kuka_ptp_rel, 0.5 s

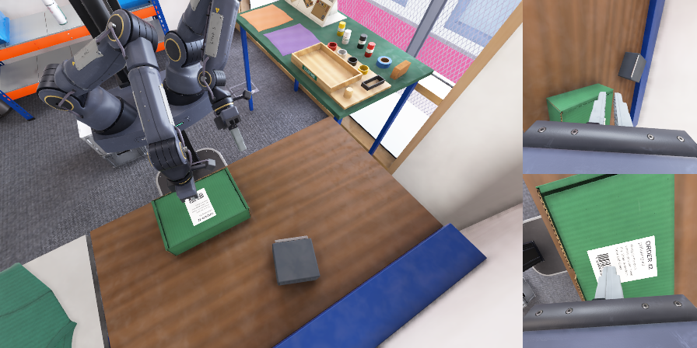R joints -61 81 -68 85 -123 -64 89, 496 1 114, 0 0 -100, 98 -18 0, 0. L joints 27 27 30 140 -150 42 39, 459 203 189, 77 -2 -64, 64 -2 77, 12. Torso joints 573. Base. Camera 904 49 784, -47 23 -86, 50 87 -4

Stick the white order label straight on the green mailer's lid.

R: PTP_REL {A1 0.12, A2 1.85, A3 2.22, A4 2.07, A5 2.25, A6 3.45, A7 -1.46}
L: PTP_REL {A1 -0.04, A2 0.12, A3 -0.04, A4 -0.08, A5 0.01, A6 0.03, A7 -0.04}
L: GRIP(12.7)
